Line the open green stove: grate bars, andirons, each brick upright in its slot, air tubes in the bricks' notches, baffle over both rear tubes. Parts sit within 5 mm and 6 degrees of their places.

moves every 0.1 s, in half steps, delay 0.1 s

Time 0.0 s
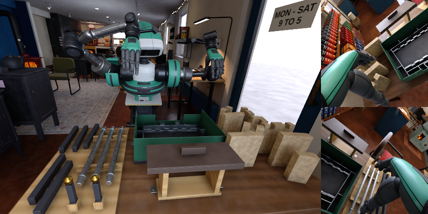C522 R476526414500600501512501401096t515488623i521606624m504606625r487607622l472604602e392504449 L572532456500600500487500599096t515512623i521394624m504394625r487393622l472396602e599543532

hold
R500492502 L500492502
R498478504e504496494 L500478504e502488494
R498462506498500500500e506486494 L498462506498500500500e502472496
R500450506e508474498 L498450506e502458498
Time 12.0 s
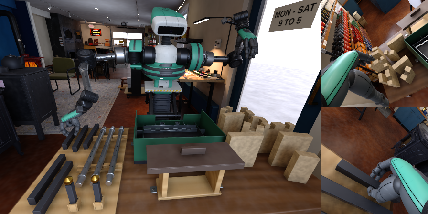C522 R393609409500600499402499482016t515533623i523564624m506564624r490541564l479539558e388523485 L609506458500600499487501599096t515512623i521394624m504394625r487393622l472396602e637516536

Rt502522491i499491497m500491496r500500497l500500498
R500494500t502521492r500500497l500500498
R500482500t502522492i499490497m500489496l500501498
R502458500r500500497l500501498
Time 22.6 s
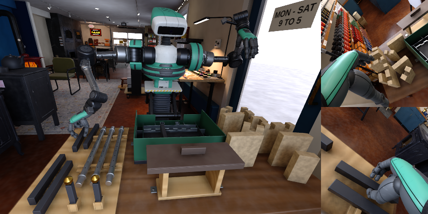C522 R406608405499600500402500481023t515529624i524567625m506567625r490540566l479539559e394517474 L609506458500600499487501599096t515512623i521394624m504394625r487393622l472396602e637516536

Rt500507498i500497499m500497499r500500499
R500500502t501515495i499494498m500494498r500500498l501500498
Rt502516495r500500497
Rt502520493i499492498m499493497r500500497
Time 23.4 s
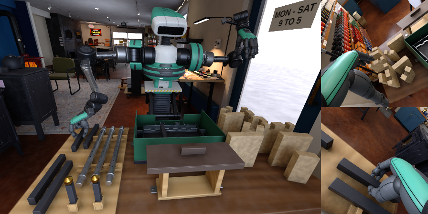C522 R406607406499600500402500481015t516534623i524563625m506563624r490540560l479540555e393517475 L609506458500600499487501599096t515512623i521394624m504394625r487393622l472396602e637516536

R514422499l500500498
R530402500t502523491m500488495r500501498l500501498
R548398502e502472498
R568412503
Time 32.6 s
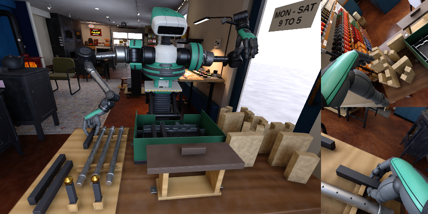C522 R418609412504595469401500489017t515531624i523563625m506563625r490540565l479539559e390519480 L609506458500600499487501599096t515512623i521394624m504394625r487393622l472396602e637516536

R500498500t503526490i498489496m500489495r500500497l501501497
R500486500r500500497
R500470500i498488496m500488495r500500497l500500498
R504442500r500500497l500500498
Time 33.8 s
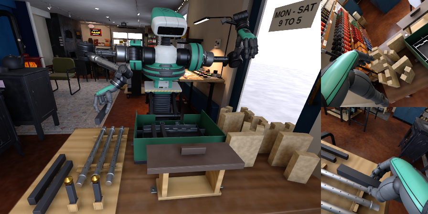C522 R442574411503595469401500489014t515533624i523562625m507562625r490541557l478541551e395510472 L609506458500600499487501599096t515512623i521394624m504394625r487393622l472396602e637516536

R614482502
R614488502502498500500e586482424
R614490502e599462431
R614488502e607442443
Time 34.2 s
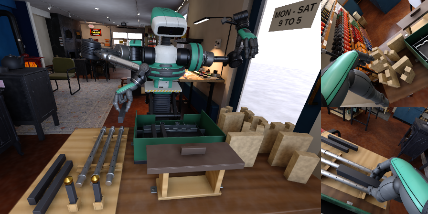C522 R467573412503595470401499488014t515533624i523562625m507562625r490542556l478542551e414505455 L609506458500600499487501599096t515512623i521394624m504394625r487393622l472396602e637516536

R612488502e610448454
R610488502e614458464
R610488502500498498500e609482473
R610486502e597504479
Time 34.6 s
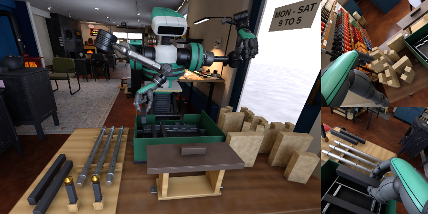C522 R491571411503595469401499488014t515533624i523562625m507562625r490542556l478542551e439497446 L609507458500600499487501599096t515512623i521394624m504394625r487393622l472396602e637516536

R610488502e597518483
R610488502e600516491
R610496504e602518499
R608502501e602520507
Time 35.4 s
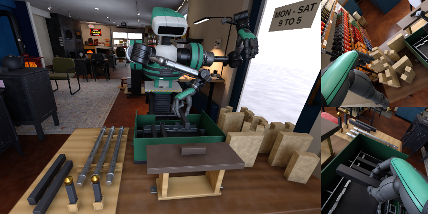C522 R535581412503595470401499488014t515533624i523562625m507562625r490542556l478542551e480516447 L610507458500600499487501599096t515512623i521394624m504394625r487393622l472396602e637516536

R514570499e517574511
R502550500e504552506
R498526500e500530502
R496508500
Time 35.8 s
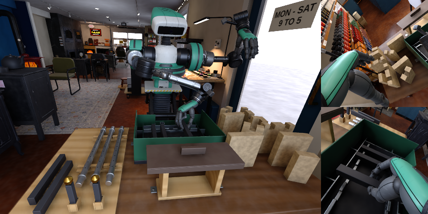C522 R537593412504595469401500487014t515533624i523562625m507562625r490542556l478542551e482528449 L609507458500600499487501599096t515512623i521394624m504394625r487393622l472396602e637516536

R498498502500500500500
hold
hold
hold
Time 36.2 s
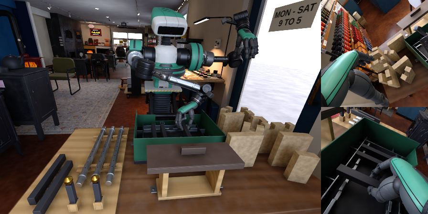C522 R537594412504595469401500487014t515533624i523562625m507562625r490542556l478542551e482528449 L609506458500600499487501599096t515512623i521394624m504394625r487393622l472396602e637516536

hold
R498494502
hold
R498494502
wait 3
R498500502
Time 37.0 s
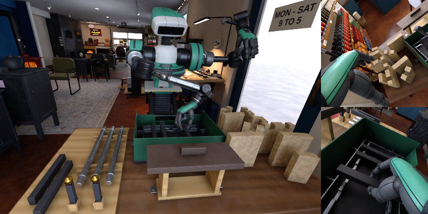C522 R537594412504595469401500487014t515533624i523562625m507562625r490542556l478542551e482528449 L609507458500600499487501599096t515512623i521394624m504394625r487393622l472396602e637516536

R496508502502500502500e500518504
R496518502e498530506
R498522502e498530508
R498520502e500524506
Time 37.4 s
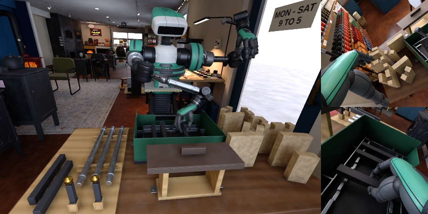C522 R536599412503596471401499487014t515533624i523562625m507562625r490542556l478542551e482534450 L609507458500600499487501599096t515512623i521394624m504394625r487393622l472396602e637516536

R498516502500500500500e500520506
R500514504
R500510502
hold
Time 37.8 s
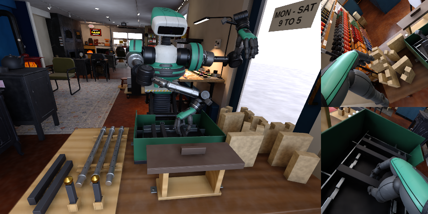C522 R536603412503596471401499487014t515533624i523562625m507562625r490542556l478542551e482537451 L609507458500600499487501599096t515512623i521394624m504394625r487393622l472396602e637516536

hold
hold
R498502500t502518493i499492497m499490495r500501500
Rt501506498i500497499m500496498
Rt500499500i500501500m500501500r500499500
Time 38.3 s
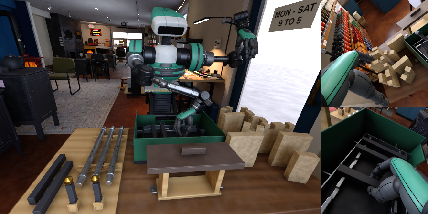C522 R536603412503595470401499487015t515532624i524562625m506562624r490542556l478542551e482537451 L609506458500600499487501599096t515512623i521394624m504394625r487393622l472396602e637516536

Ri500502500m500502500r500499500
Rt500499500i500502500m500502500
Rt500499500i500503500m500503500
Rt500497500i500504500m500504500
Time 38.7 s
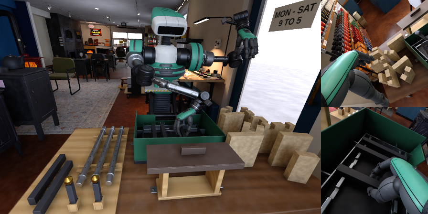C522 R536603412503596471401499487020t515530624i524565625m507565625r490542556l478542551e482537451 L609507458500600499487501599096t515512623i521394624m504394625r487393622l472396602e637516536

Rt500497500i500502500m500503500
Rt500497500r500499502l500499501
Rt500498500i500500501r500499506l501497503
R500496500i500501500l500499504
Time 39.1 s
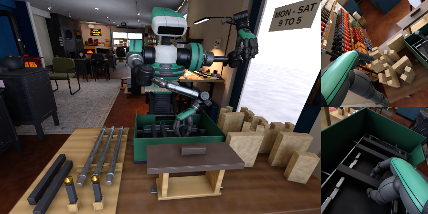C522 R536603412503596471401499487026t515526624i524567625m507568625r490540559l478540552e482537451 L609506458500600499487501599096t515512623i521394624m504394625r487393622l472396602e637516536

R500486500i500501500l500499503
R500470500r500500502l500500502
R500448502r500500502l501499504
R500428502r500500502l501499504
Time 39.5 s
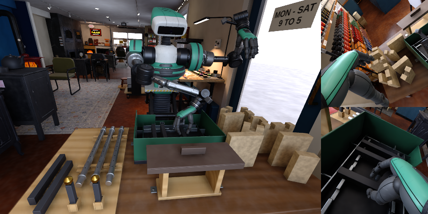C522 R536597412503596471401499487027t515526624i524568625m507568625r490540563l478539556e481534450 L609506458500600499487501599096t515512623i521394624m504394625r487393622l472396602e637516536

R502410500r500500502e493442484
R502402500r500500502e495418484
R500398500e498406490
R500402502e500408498
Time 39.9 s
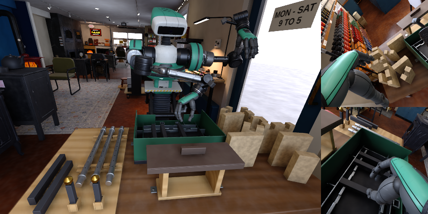C522 R536576412503595470401499487027t515526624i524568625m507568625r490540565l479539559e480518447 L609506458500600499487501599096t515512623i521394624m504394625r487393622l472396602e637516536

R500414502e500424502
R500432502e500440506
R500456500
R502474500500498500500
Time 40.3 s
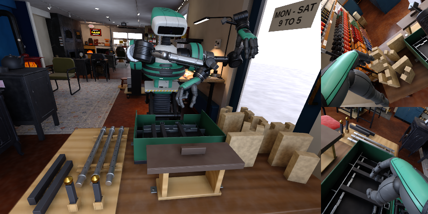C522 R536561412503595470401499488027t515526624i524568625m507568625r490540566l479539559e480505448 L609506458500600499487501599096t515512623i521394624m504394625r487393622l472396602e637516536

hold
R500496500
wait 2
B500500501
B502500510
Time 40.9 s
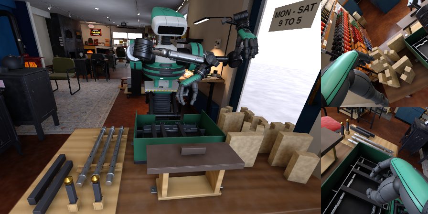C522 R536560412503596471401499487027t515526624i524568625m507568625r490540566l479539559e480504448 L609506458500600499487501599096t515512623i521394624m504394625r487393622l472396602e637516536

B505500526
B508499543
B511499555
B512499561
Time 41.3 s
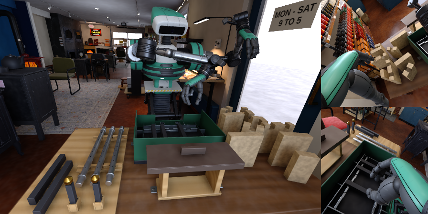C522 R548560413506595471403499477027t515526624i524568625m507568625r490540566l479539559e490504442 L616506466500600499478501598096t515512623i521394624m504394625r487393622l472396602e636516548

B512499562
B510499556
B508500545
B505500529
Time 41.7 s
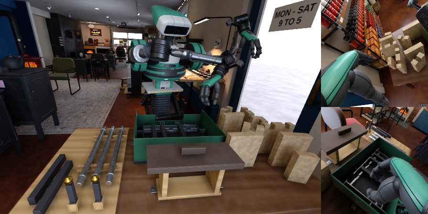C522 R569560417511596472408499461027t515526624i524568625m507568625r490540566l479539559e506504436 L627507481500600499461501592096t515512623i521394624m504394625r487393622l472396602e632516565

hold
hold
R496500498t500499500i500501500m500501500 B500500500
R486500495
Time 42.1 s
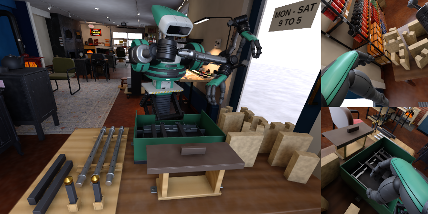C522 R573560418512596473409499458027t515526624i524568625m507568625r490540566l479539559e508504435 L629506485500600499458501591096t515512623i521394624m504394625r487393622l472396602e632516567

R471504487502502500500
R449506477e455480472
R428510468504504502500e441456473
R410510460504504502500e431442475
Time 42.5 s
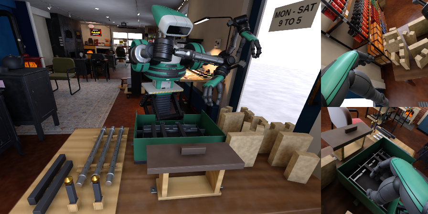C522 R565561415511596474409499458029t515525624i524569625m507569625r490540566l479539559e499500430 L629507485500600499458501591096t515512623i521394624m504394625r487393622l472396602e632516567

R404512457506504502500e423454474
R402514455506506502500e417472476
R402516455506506502500e421470484
R402514455506506502500e421476488
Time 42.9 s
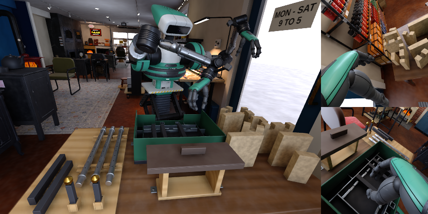C522 R544565406510597477408500462029t515525624i524569625m507569625r490540566l479539559e481491425 L629507485500600499458501591096t515512623i521394624m504394625r487393622l472396602e632516567

R402508455504506502500
R400514457504506504500
R402514457504506504500
R402514455504506502500
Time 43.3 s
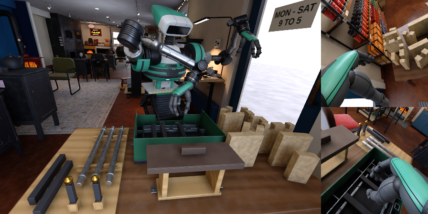C522 R522567396508598480406500466029t515525624i524569625m507569625r490540566l479539559e463490423 L629506485500600499458501591096t515512623i521394624m504394625r487393622l472396602e632516567

R402514455504506502500
R402514455506504502500
R402514455504504502500
R402514457504506502500
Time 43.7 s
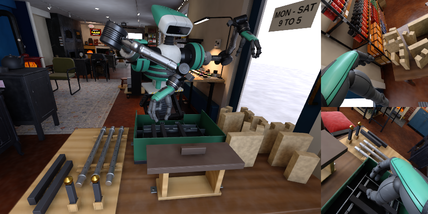C522 R500571386507599484405501469029t515525624i524569625m507569625r490540566l479539559e444493425 L629506485500600499458501591096t515512623i521394624m504394625r487393622l472396602e632516567

R402514457504506502500
R402514455504506502500e431532519
R400514455504506504500e435536521
R400514457504506504500e443538521
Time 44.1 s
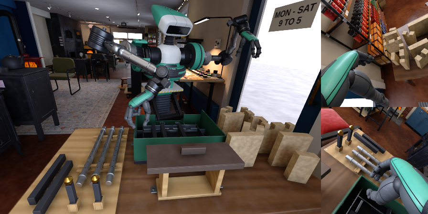C522 R479574377505599488404502473029t515525624i524569625m507569625r490540566l479539559e429500429 L629506485500600499458501591096t515512623i521394624m504394625r487393622l472396602e632516567

R402514457504506502500e449534523
R402514457504506502500e457526520
R402514457504504502500e465528520 Le500500502
R402514457504506502500e473524517
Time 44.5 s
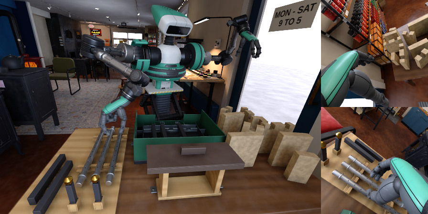C522 R457577367503600491403501477029t515525624i524569625m507569625r490540566l479539559e420506434 L629506485500600499458501591096t515512623i521394624m504394625r487393622l472396602e632516567

R400514455504506502500
R402514455504506502500
R402514457502506502500
R404514457502504502500
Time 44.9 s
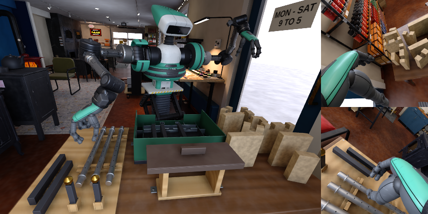C522 R435581357502600495402501481029t515525624i524569625m507569625r490540566l479539559e417509436 L629506485500600499458501591096t515512623i521394624m504394625r487393622l472396602e631516567

R404518457504504502500
R412534458504504502500
R424552464502504502500
R451564474
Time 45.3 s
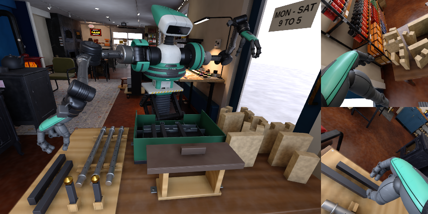C522 R414587349501600499401501485029t515525624i524569625m507569625r490540566l479539559e421513432 L629506485500600499458501591096t515512623i521394624m504394625r487393622l472396602e631516567

R475564485500502500500
R494548494
R502528498
R502512500
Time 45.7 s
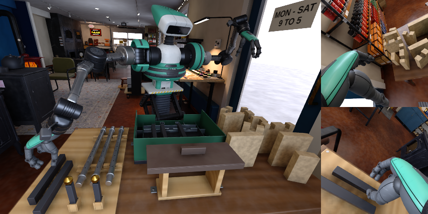C522 R409599346501600500401501486029t515525624i524569625m507569625r490540566l479539559e426518429 L629506485500600499458501591096t515512623i521394624m504394625r487393622l472396602e631516567

hold
hold
R500512498
R498526496500502502500
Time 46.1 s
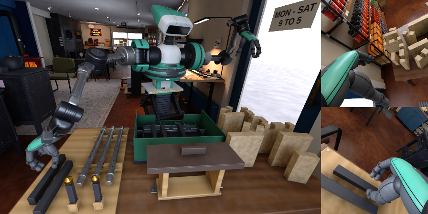C522 R409600346501600499401501486029t515525624i524569625m507569625r490540566l479539559e427519429 L629506485500600499458501591096t515512623i521394624m504394625r487393622l472396602e631516567

R498534496
R500532498t500502500i500498500m500498500
R498528500t500503500i500499500m500499500
R500522500t501510498i499496499m500496499r500500498l500501498
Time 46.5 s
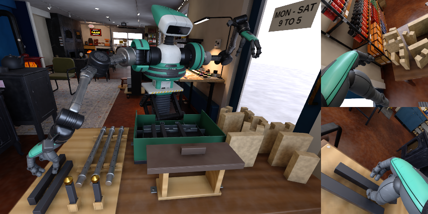C522 R408607345500600499401500487027t515526624i524568625m507568625r490540566l479539559e431523427 L629506485500600499458501591096t515512623i521394624m504394625r487393622l472396602e631516567

R500514502t500499500i500497500m500497500r500500501l500501500
R502504500t500507499i500497500m500498500r500500499
Rt501516495i499494498m499495498r500500498l501500498
Rt502524492i499491497m499491496r500500497
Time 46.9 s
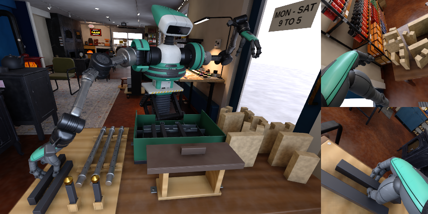C522 R409609345500600499401500487020t515529624i523564625m507565624r490540565l478540559e431525427 L629506485500600499458501591096t515512623i521394624m504394625r487393622l472396602e631516567

Rt502519494i499493498m500493498r500500497
Rt502519493i499492498m500493497r500500497l501500498
Rt503521492i499489497m500490497l500500498
Rt502522492m499489496r500500497l500500498
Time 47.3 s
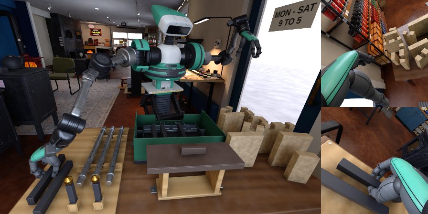C522 R409609345500600499401500487015t515533623i523563624m506563624r490540561l479539556e431525427 L629506485500600499458501591096t515512623i521394624m504394625r487393622l472396602e631516567

Rl500500498
Rr500501497l500501498
hold
hold
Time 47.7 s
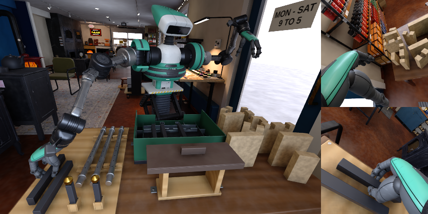C522 R409609345500600499401500487014t515533623i524562624m506562624r490541558l479540553e431525427 L629506485500600499458501591096t515512623i521394624m504394625r487393622l472396602e631516567

R500488500m500490496r500501499l500501498
R500472502
R504444502
R510418505i498489496r499501499
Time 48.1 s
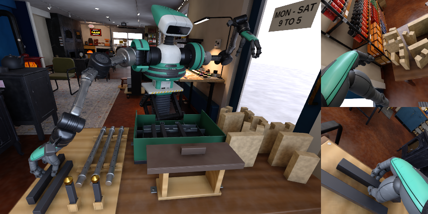C522 R409606345500600500401500487015t515533623i524563625m507563625r490542557l478541551e428521428 L629506484500600499458501591096t515512623i521394624m504394625r487393622l472396602e631516567

R523394511
R535388518
R555398527
R572416534
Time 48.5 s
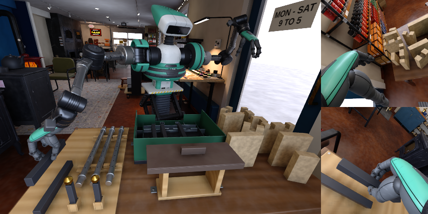C522 R414586348500600499401500487014t515533623i523563625m507563625r490542556l478541551e420512433 L629506485500600499458501591096t515512623i521394624m504394625r487393622l472396602e631516567

R584436540500500500500e487474511
R594454545e498480502
R601472549e506484498
R605482549
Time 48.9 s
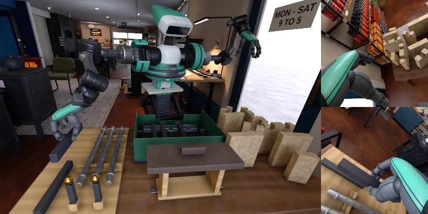C522 R433575357500600498401500487015t515533623i523563625m507563625r490542556l478541551e418508435 L629506484500600499458501591096t515512623i521394624m504394625r487393622l472396602e631516567

R603488551
R603492551
R605492551
R607490551
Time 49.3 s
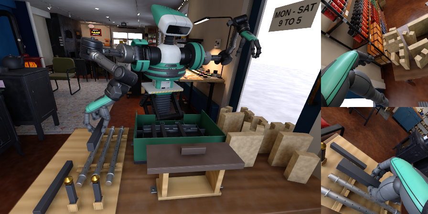C522 R455573368500600498401499487015t515533623i523563625m507563625r490542556l478541551e424506431 L629506484500600499458501591096t515512623i521394624m504394625r487393622l472396602e631516567

R605490551e547488474
R603490551e555482473
R603490551
R605488551
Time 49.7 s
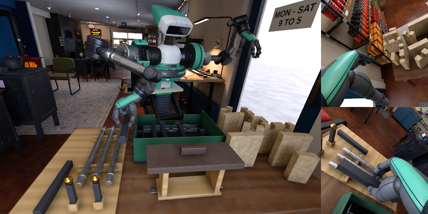C522 R477572379500600499401499487014t515533623i523563625m507563625r490542556l478541551e435503426 L629506484500600499458501591096t515512623i521394624m504394625r487393622l472396602e632516567

R603492551e577480476
R603490551e581472482
R603488551e583468488
R601490551e588478492
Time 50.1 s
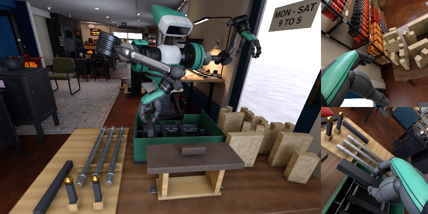C522 R499571389500600499401499487014t515533623i523563625m507563625r490542556l478541551e452499422 L629506484500600499458501591096t515512623i521394624m504394625r487393622l472396602e631516567

R601490551e588480496
R601490551e594482503
R601490549e595486509
R599494551m499488495r500501500e597482521
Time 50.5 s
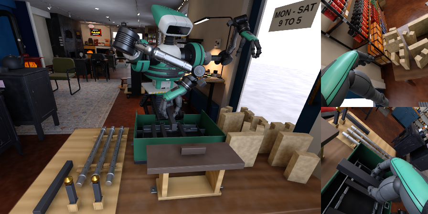C522 R522570400499600499401499487014t515533623i523563625m507563625r490542556l478541551e473495422 L629506484500600499458501591096t515512623i521394624m504394625r487393622l472396602e631516567

R597508549e595494521
R590522546e587518522
R576550538e577540518
R556574529
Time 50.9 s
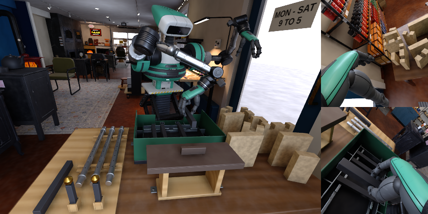C522 R542575410499600499401499487014t515533623i523563625m506563625r490543556l478541551e493499427 L629506485500600499458501591096t515512623i521394624m504394625r487393622l472396602e631516567

R533580516
R514568507
R502546502
R498526500
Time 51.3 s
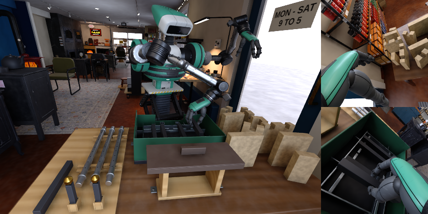C522 R549590413499600499401499487014t515533623i523563625m506563625r490543556l478541551e500508429 L629507484500600499458501591096t515512623i521394624m504394625r487393622l472396602e631516567

R498508500
hold
hold
R498498500502500500500
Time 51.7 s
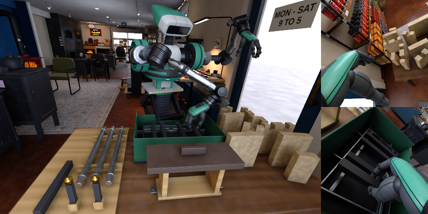C522 R549595413500600499401500487014t515533623i523563625m506563625r490543556l478541551e500510429 L629506485500600499458501591096t515512623i521394624m504394625r487393622l472396602e631516567

R498506500502500502500
R498514500
R498520500500498502500
R498520500
